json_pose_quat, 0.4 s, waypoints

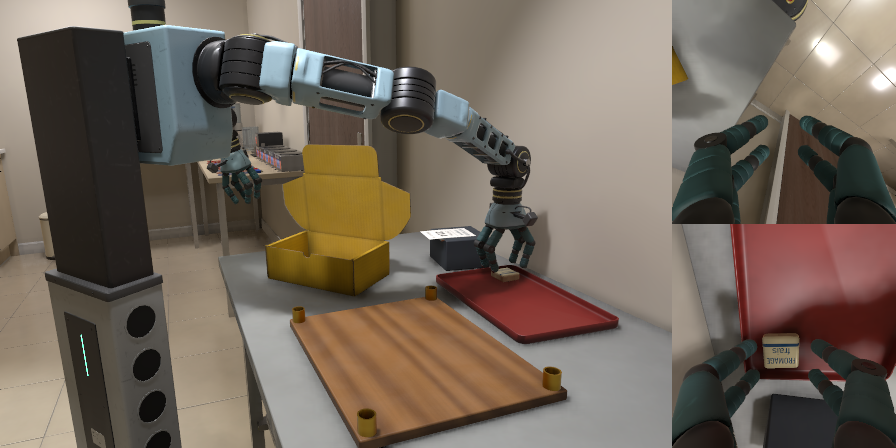R 500 -543 43, -1 0 -100, -80 60 1, 55, tips 19 -36 131, 19 36 131, -19 36 131, -19 -36 131. L 419 160 146, 20 -11 -97, 3 99 -11, 32, tips 19 24 131, 19 -24 131, -19 -24 131, -19 24 131. Base. Camera -570 -871 401, 79 57 -24, 58 -81 -4
{"right": {"position": [0.500, -0.543, 0.043], "rotation": [0.003, 0.448, -0.894, -0.002], "gripper": 0.055, "thumb": [0.019, -0.036, 0.131], "index": [0.019, 0.036, 0.131], "middle": [-0.019, 0.036, 0.131], "ring": [-0.019, -0.036, 0.131]}, "left": {"position": [0.419, 0.160, 0.146], "rotation": [0.103, 0.007, 0.993, -0.054], "gripper": 0.032, "thumb": [0.019, 0.024, 0.131], "index": [0.019, -0.024, 0.131], "middle": [-0.019, -0.024, 0.131], "ring": [-0.019, 0.024, 0.131]}, "base": [0.000, 0.000, 0.000]}

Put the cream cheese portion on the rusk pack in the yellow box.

{"right": {"position": [0.500, -0.544, 0.020], "rotation": [-0.001, 0.445, -0.896, 0.000], "gripper": 0.056, "ring": [-0.019, -0.037, 0.131]}}
